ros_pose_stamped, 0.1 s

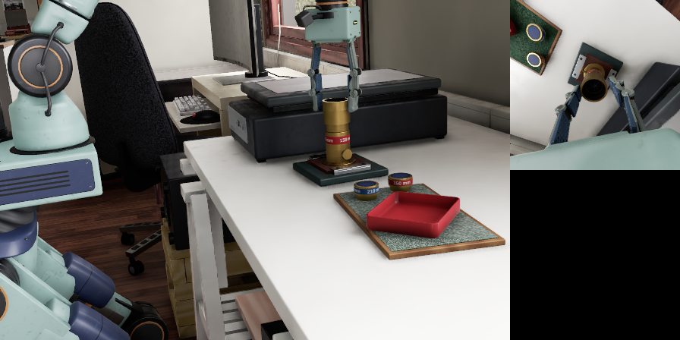R 581 -31 893, -1 0 -100, -64 77 1, 63. Base. Camera 39 -1205 1110, 28 92 -26, 95 -31 -7
pose: {position: {x: 0.5810, y: -0.0311, z: 0.8931}, orientation: {x: 0.338, y: -0.941, z: -0.001, w: 0.004}}
gripper: {position: 0.0632}
base: {forward: 0.0000, left: 0.0000, turn_left: 0.000}

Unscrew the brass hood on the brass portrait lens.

pose: {position: {x: 0.5811, y: -0.0312, z: 0.8931}, orientation: {x: 0.196, y: -0.981, z: -0.003, w: 0.003}}
gripper: {position: 0.0452}
base: {forward: -0.0001, left: 0.0000, turn_left: 0.000}
